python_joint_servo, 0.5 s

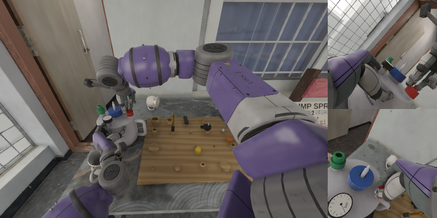R joints 149 47 -112 97 69 -89 99, 606 -285 174, 1 0 -100, 64 -77 0, 12, tips 22 34 123, 23 58 124, 6 65 125, -10 43 56. L joints 85 3 -80 91 -39 -65 160, 591 -202 132, 59 -79 -12, -80 -57 -21, 42, tips 17 -7 124, 15 -85 125, 6 -44 74, -10 -40 66. Torso joints 287. Base. Head -48 31. Camera 182 -66 442, 58 -64 -51, -74 -67 0
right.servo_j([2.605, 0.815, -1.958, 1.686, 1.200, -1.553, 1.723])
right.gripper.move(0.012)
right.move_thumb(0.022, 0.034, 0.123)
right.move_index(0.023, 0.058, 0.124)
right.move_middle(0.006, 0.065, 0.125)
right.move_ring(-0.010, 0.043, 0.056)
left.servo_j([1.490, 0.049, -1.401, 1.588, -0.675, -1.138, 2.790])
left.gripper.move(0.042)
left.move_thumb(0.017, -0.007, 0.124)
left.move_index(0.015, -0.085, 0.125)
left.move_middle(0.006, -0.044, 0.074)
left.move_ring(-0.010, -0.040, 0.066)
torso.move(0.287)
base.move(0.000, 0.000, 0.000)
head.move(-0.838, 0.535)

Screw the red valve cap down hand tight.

right.servo_j([2.603, 0.784, -1.973, 1.654, 1.227, -1.595, 1.802])
right.gripper.move(0.000)
right.move_thumb(0.009, 0.044, 0.120)
right.move_index(0.022, 0.055, 0.123)
right.move_middle(0.006, 0.053, 0.121)
right.move_ring(-0.010, 0.042, 0.056)
left.servo_j([1.486, 0.043, -1.400, 1.575, -0.673, -1.145, 2.793])
left.gripper.move(0.027)
left.move_thumb(0.017, -0.013, 0.124)
left.move_index(0.012, -0.085, 0.125)
head.move(-0.836, 0.535)
